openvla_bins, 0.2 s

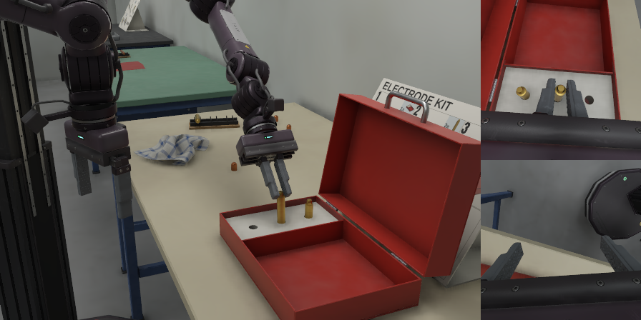R -216 60 813, 1 93 36, -70 -24 67, 110. L 78 60 998, 26 89 -38, -94 14 -33, 15. Base. Camera 1333, -1 -94 -35

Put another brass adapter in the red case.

128 128 128 128 128 128 255 128 132 130 128 128 128 0 128 128 128
